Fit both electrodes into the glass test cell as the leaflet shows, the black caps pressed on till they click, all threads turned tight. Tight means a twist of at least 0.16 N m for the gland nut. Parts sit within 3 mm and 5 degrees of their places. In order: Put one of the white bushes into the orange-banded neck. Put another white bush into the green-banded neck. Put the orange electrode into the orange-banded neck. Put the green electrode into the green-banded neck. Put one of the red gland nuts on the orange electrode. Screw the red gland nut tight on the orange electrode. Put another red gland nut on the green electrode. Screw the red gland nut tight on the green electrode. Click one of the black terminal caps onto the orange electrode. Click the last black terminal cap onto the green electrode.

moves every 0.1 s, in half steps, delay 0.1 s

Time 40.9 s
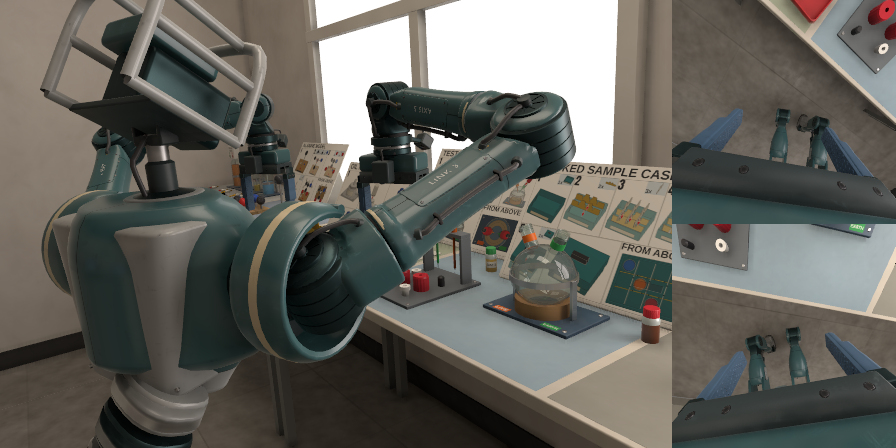C513 R528554475500600500582500442110e564514411 L464554529500600500582500443110e390512524

hold
R500496500 L500496500
R500486500e500486500 L500486500e500486500
R500472500e500470500 L500472500e500470500
R500458500e500458500 L500458500e500458500
R500450500e498454500 L500450500e502454500
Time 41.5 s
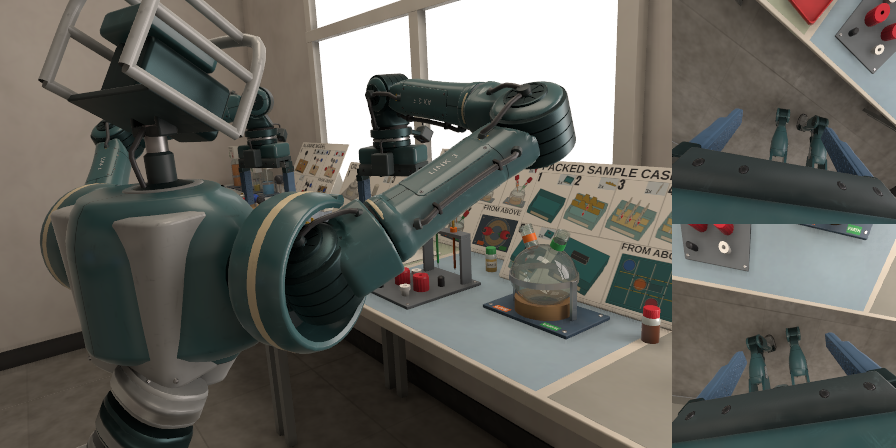C513 R528549475500600500582500442110e564508411 L464549529500600500582500443110e390507524

R500446500e498454500 L500446500e502454500
R500452500e500456500 L500452500e500456500
R500458500e500458500 L500458500e500456500
R500460500e500458500 L500460500e500458500
R500458500e500458500 L500458500e500458500
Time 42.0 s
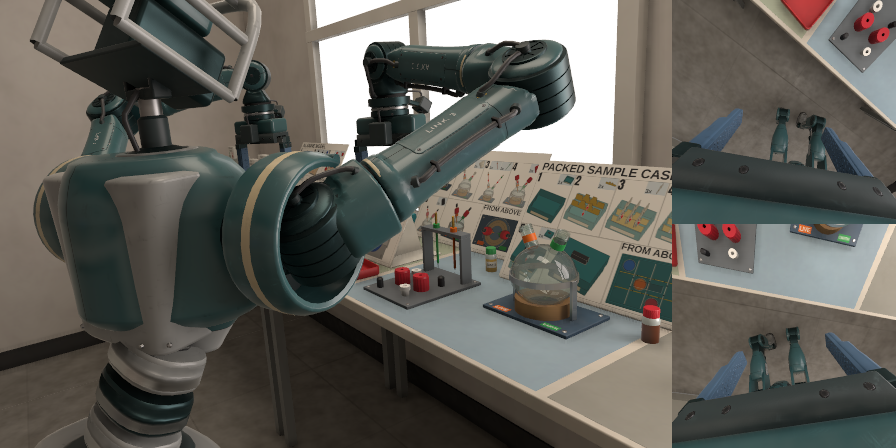C513 R528536475500600500582500442110e564497411 L464536529500600500582500443110e391495524

R500458500e500458500 L500458500e500458500
R500460500e500458500 L500460500e500458500
R500460500e500458500 L500458500e500458500
R500456500e500458500 L500456500e500458500
R500458500e500460500 L500460500e500458500
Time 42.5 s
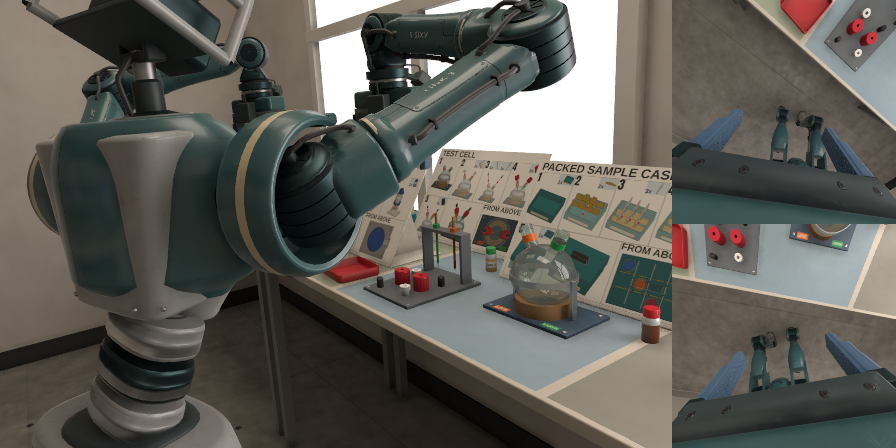C513 R528524475500600500582500442110e564486411 L464524529500600500582500443110e391484524

R500462500e502460500 L500464500e500460500
R500472500e502462500 L500470500e498462502
R500486500e502476500 L500484500e498476502
hold
R500500500
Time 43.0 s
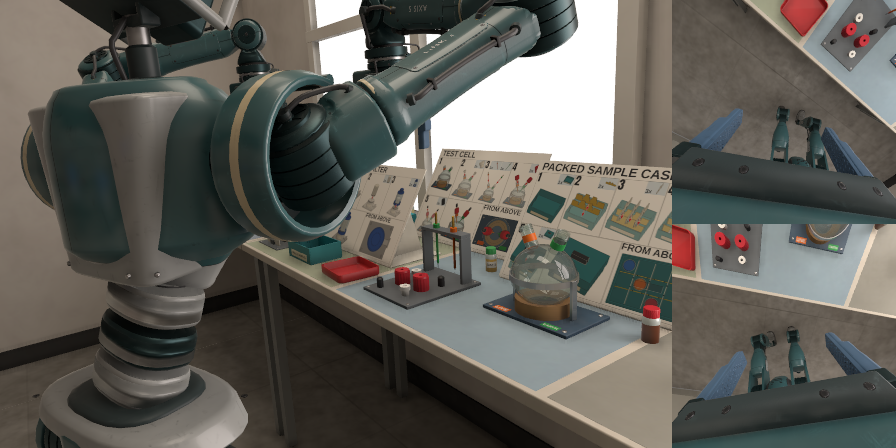C513 R528520475500600500582500442110e565478411 L464519529500600500582500443110e390477524

hold
hold
hold
B503502499
B510506495
B520513490
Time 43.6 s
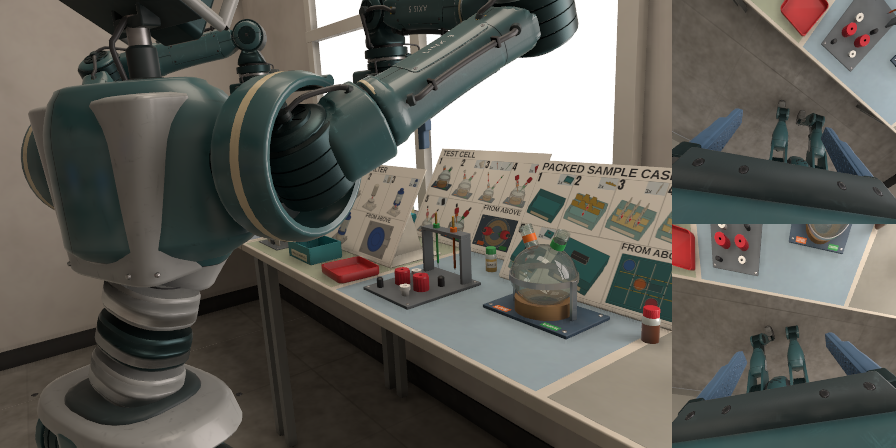C513 R528519476501600500582500442110e565479412 L465519530500600500582500442110e391477526

B531519484
B540525480
B547529476
B552532474
B556534472
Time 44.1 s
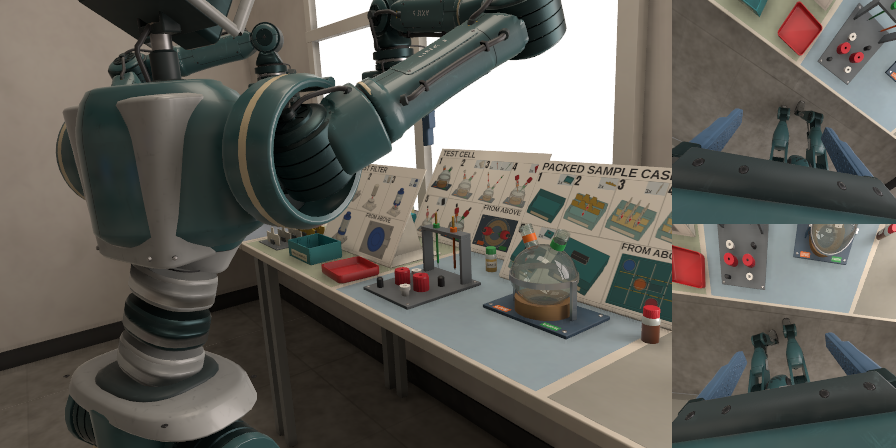C513 R533519492500600500578500437110e566479428 L474519550500600500578500437110e401477554

B558535471
B557535471
B553533473
B548530476
B542526479
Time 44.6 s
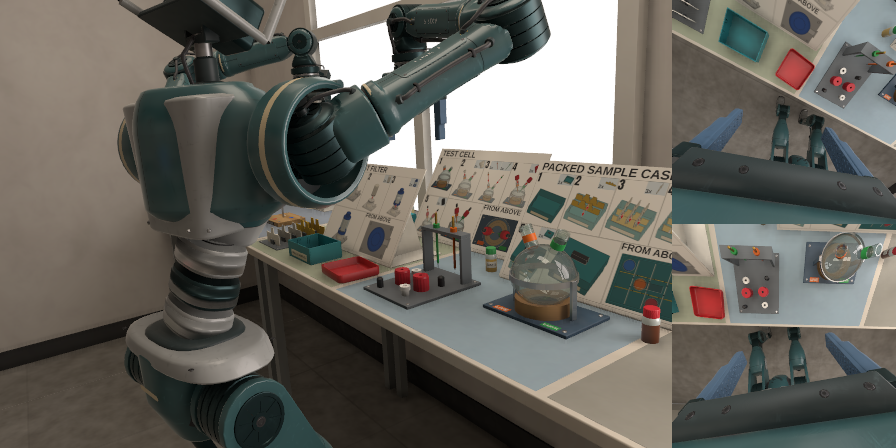C513 R544519517500600500571500429110e570479449 L490519580500600499571500430110e418477591

B534521483
B525515487
B514509492
hold
hold
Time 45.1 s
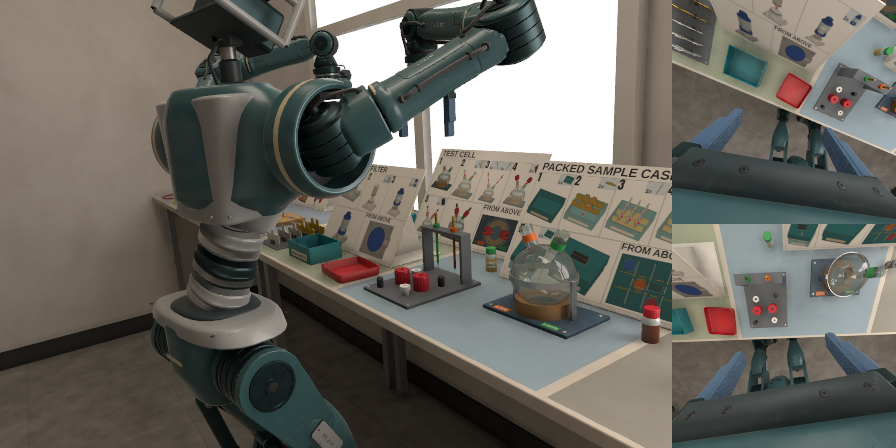C513 R550519528500600500567500426110e572479457 L500519594500600499567500426110e427477605

hold
hold
hold
hold
hold
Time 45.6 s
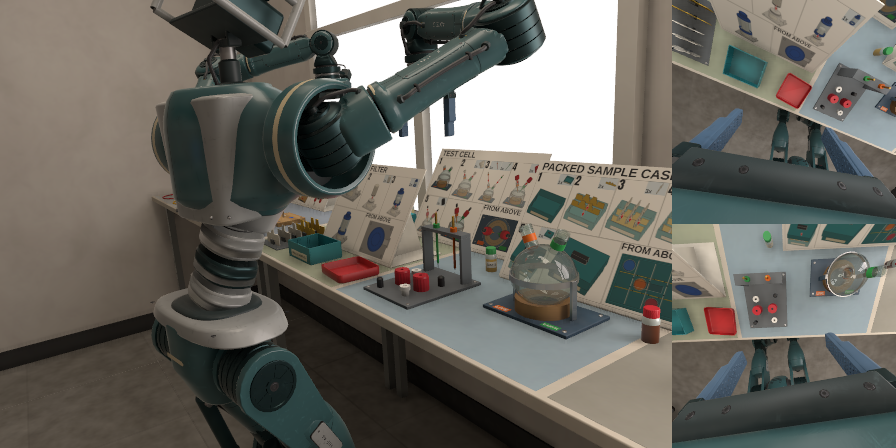C513 R550519527500600500567500426110e572479457 L499519594500600500567500426110e426477605

R494516501 L490500500
R488536503 L476500501500498500500
R481566504 L451500501500494500500
R473588506 L431500501500494500500
R466604506e512532518 L422500501500494500500
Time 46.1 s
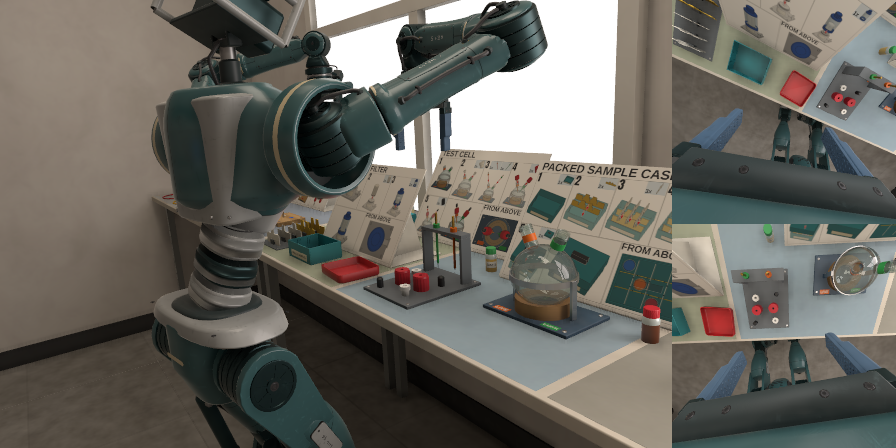C513 R546532528501600500567499426110e574483459 L490519594500600500569500428110e418479606

R466606506500500502460e511532520 L425500503500492500500
R468606505500500502460e510536524 L443500503
R471608507502500502460e509542529 L464500502
R475608506502500500460e507544531 L484500500500498502500
R477608505500500500460e507546531
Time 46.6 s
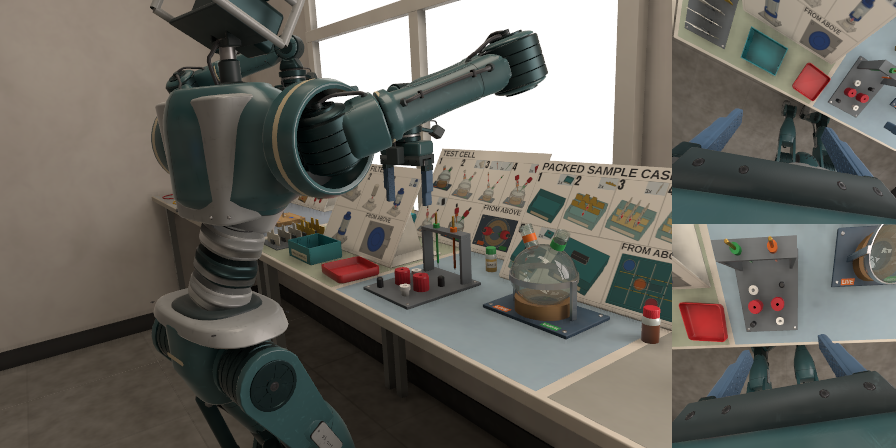C513 R539560530500600500567500426083e576493466 L477519594500600500572500431110e406483605

R480608502500500502460e505550530
R484610502500500502465
R490610502
R494602501
R498578500
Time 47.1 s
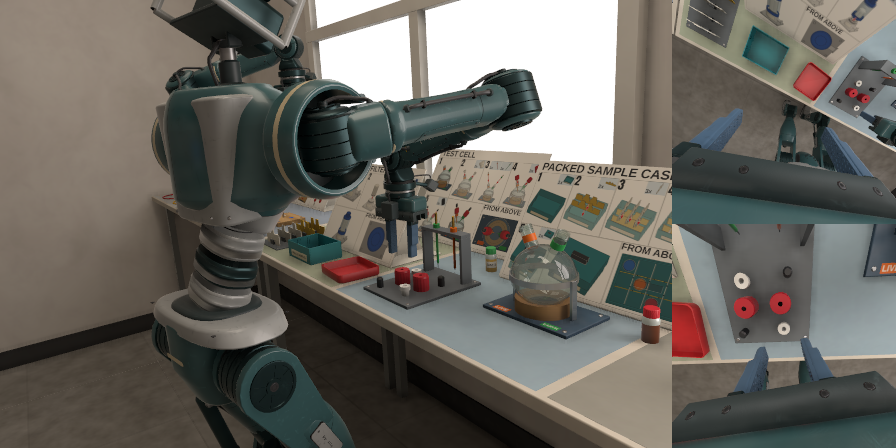C513 R535591531500600500567500426039e576508474 L477519594500600500573500431110e406483605

R498552500
R500524500
R500508500
hold
hold
hold
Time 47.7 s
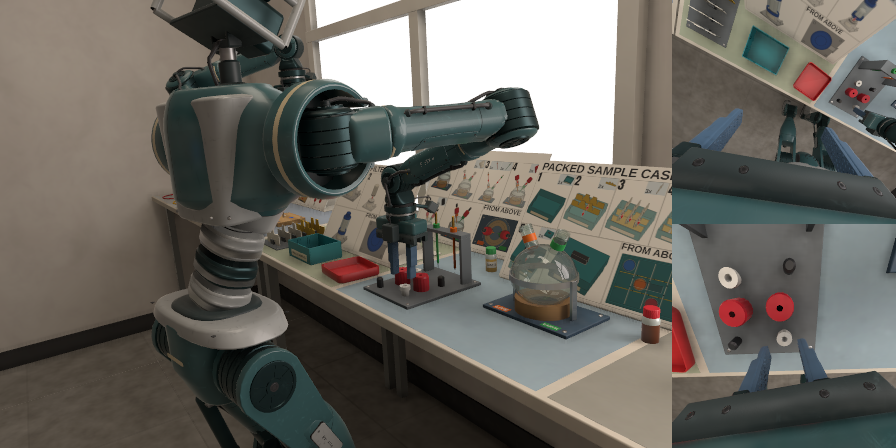C513 R535596531500600500567500426039e576512475 L477519594500600500573500431110e406483605

R502514502
R505530503
R502540502
R502538502
R500524500
hold
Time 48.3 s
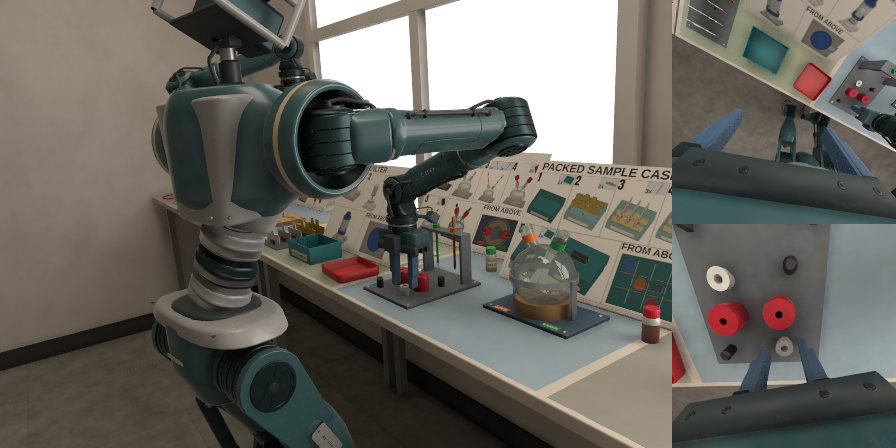C513 R536604531500600500567500426039e576517476 L477519594500600500573500431110e406483605

hold
R500500500500500500462
hold
hold
hold
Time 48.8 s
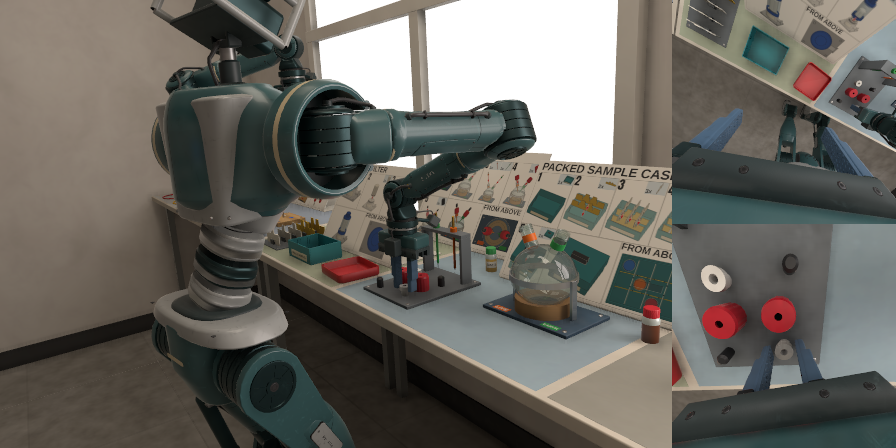C513 R536604531500600500567500426023e576517476 L477519594500600500573500431110e406483605

hold
hold
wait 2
R500484500
R504468499
R521446493497500497500e505460485 Le500498500
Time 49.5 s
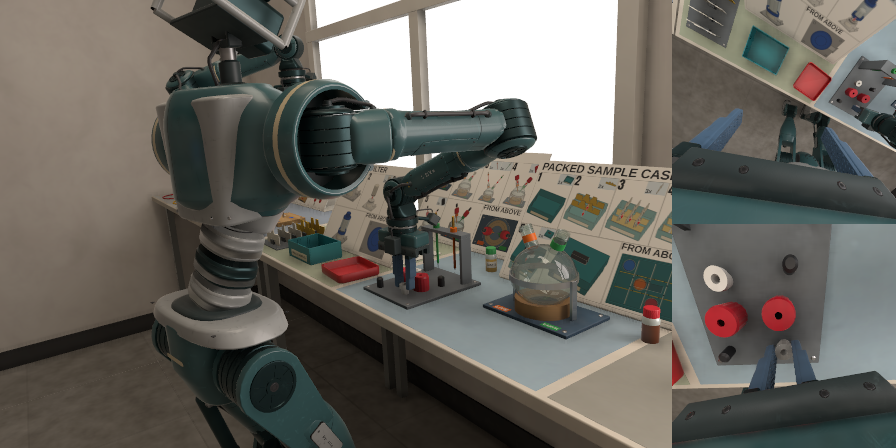C513 R537600531500600500567500426022e576515475 L477519594500600500573500431110e406483605

R542432486493500495500e506448474
R563430479488500492500
R576436474484500491500
R582438473483500489500
R584438471483500489500
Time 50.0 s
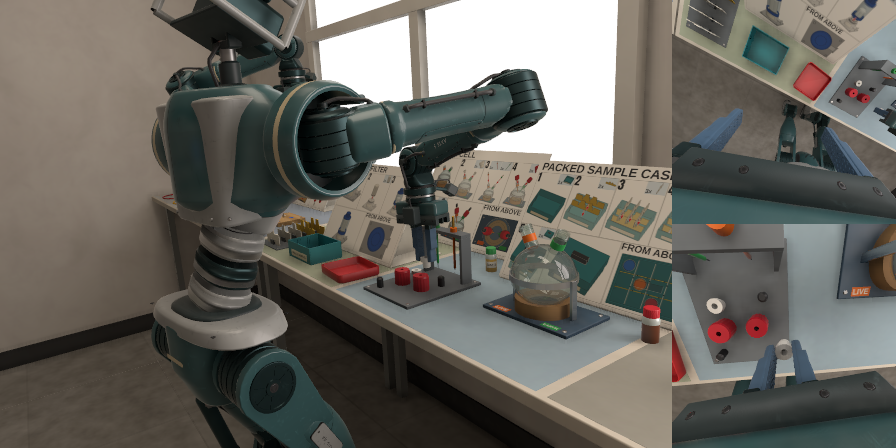C513 R552584526506599490567488426022e578503467 L477519594500600500573500431110e406484605

R584438471483500489500
R584438471483500489500
R584438473483500488500
R584436473483498488500e496464481
R584436471483498489500e494464485
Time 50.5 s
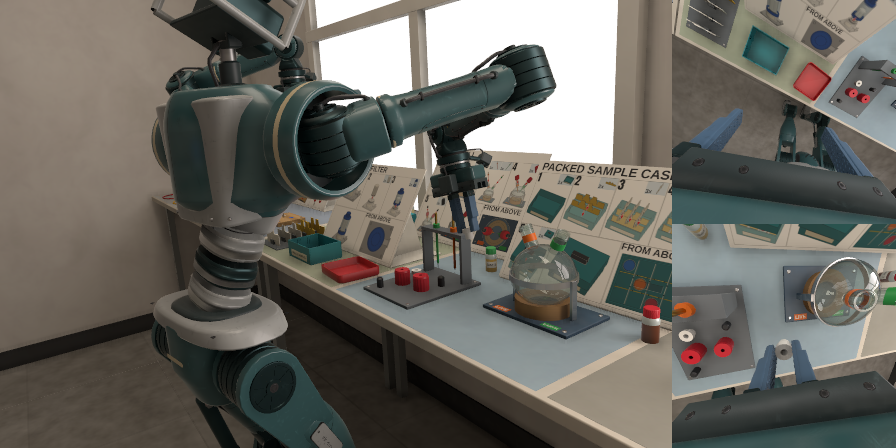C513 R574567519516596476565472430022e577495460 L477519594500600500573500431110e406483605

R584438471483500489500
R579454470485500489500
R571470469488500491500
R548498475492500494500
R521518485
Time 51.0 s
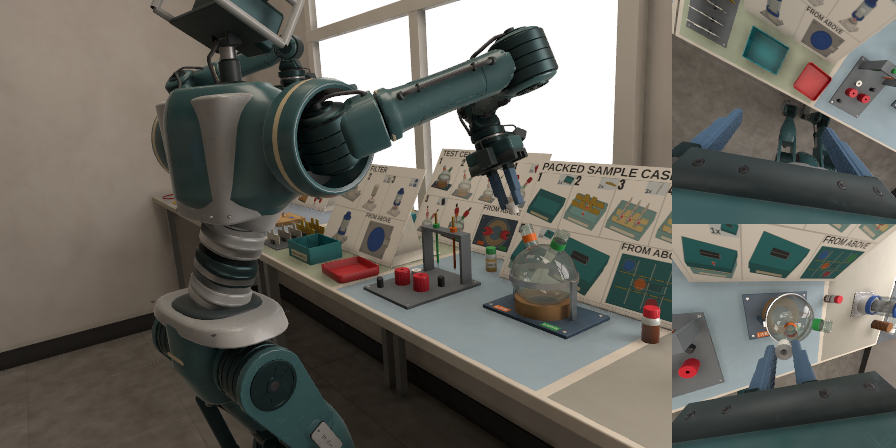C513 R592557511522591465562459433022e577491457 L477519594500600500573500431110e406483605

R505520493
hold
hold
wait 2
R501506496
R502512489498502502500
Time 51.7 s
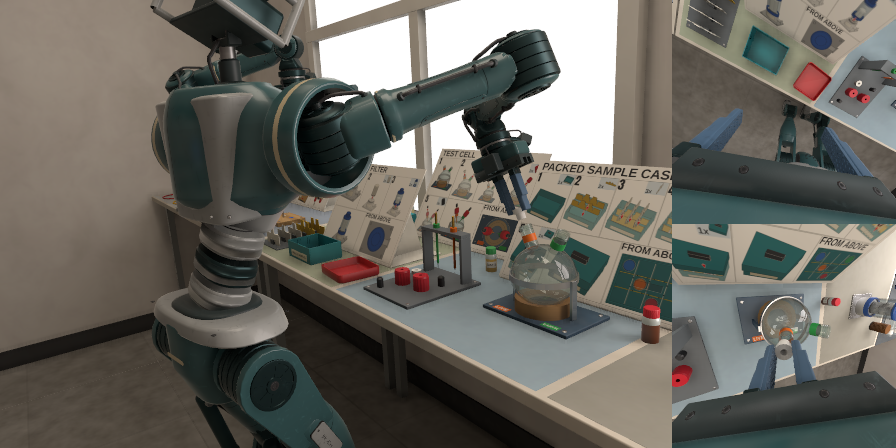C513 R593559510523591465562459434022e577492456 L477519594500600500573500431110e406483605

R503518487
R504518489
R504518491
R503516493
R503514495
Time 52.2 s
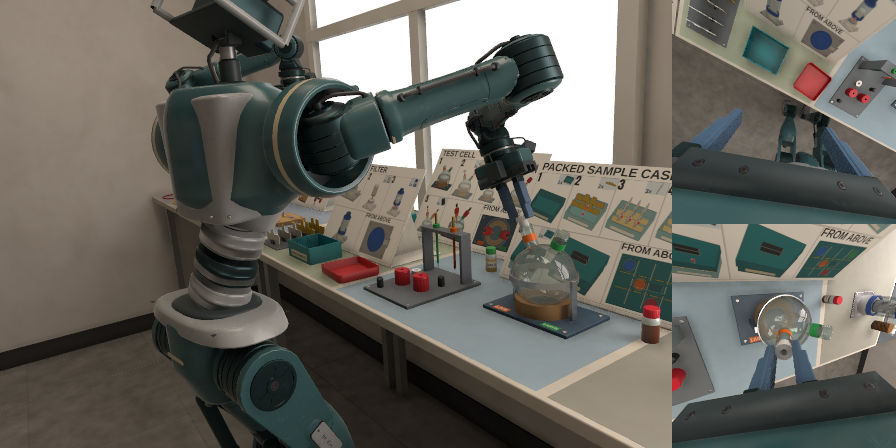C513 R594564507522591464562459433022e578494455 L477519594500600500573500431110e406483605

R501512496
hold
hold
hold
R500504498500500500513
hold
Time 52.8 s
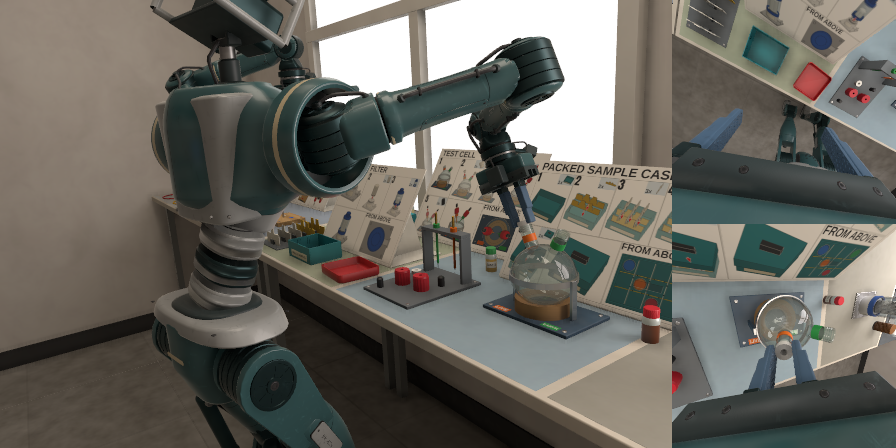C513 R594565507522591464562459433025e578495454 L477519594500600500573500431110e406483605

hold
hold
hold
hold
R497484507
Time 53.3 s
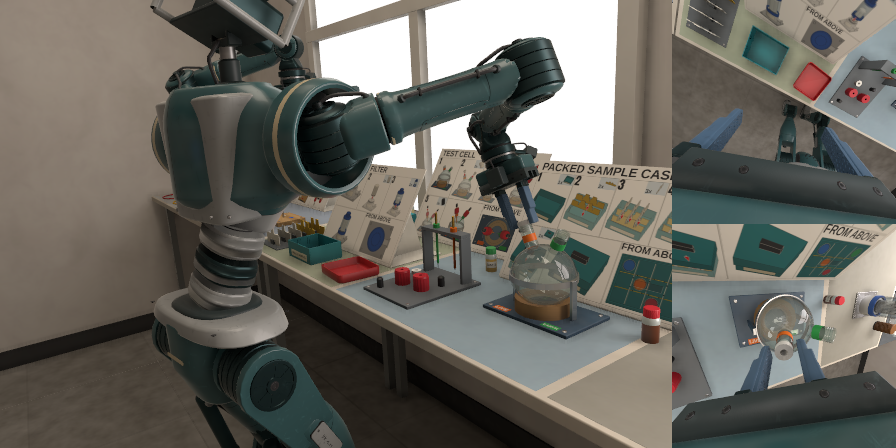C513 R594566507522591464562459433035e578495454 L477519594500600500573500431110e406483605

R491472516500500500503
R468474538506506501500
R443488558513514501500e494490538
R428508570518520500500e494494545
R421524575521522501500
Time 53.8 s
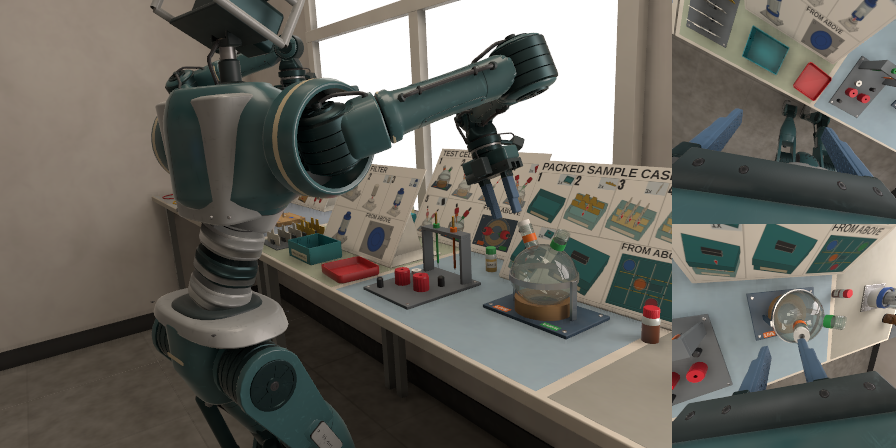C513 R584562518519593470556464425038e576492461 L477519594500600500573500431110e406483605

R419534576521524501500
R419534576523524501500
R419534576523524501500
R419532576523522503500e488514554
R421532575523522501500e484514557
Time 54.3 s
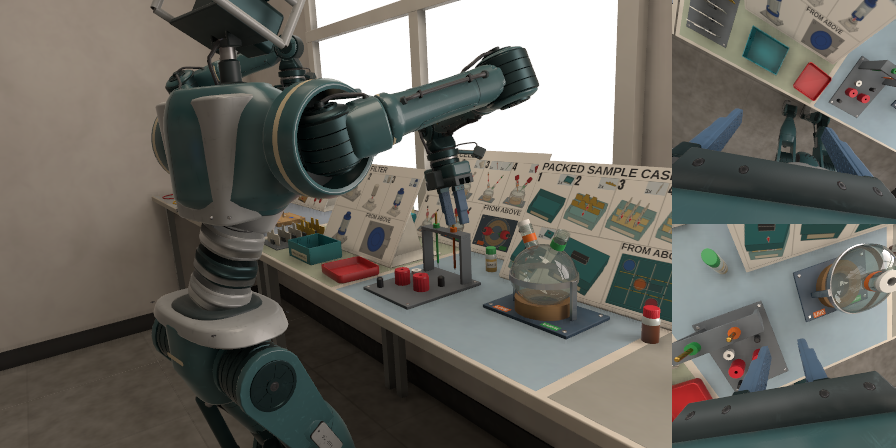C513 R563571537514598485539481410038e574496476 L477519594500600500573500431110e406483605

R421534577523524501500e481518560
R427546574521524501500e479524560
R435558566519520502500
R456578549515514501500
R476588530511510502500
